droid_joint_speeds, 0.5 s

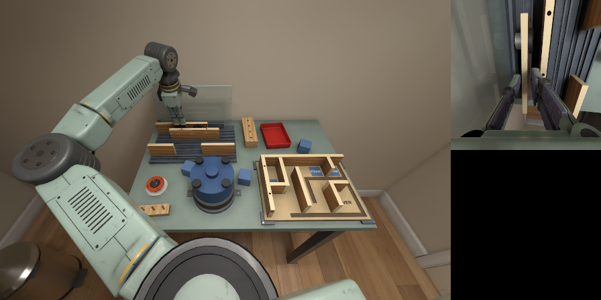R joints -46 95 80 86 89 94 63, 821 24 94, 12 -3 -99, -97 22 -13, 20. Torso joints 615. Base. Head -14 49. Camera 232 -19 542, 64 -16 -75, -24 -97 0

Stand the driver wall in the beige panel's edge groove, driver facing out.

[0.00, -0.07, 0.07, 0.01, 0.06, -0.08, 0.00, 0.83, 0.000, 0.000, 0.000, 0.000, 0.00, 0.00]
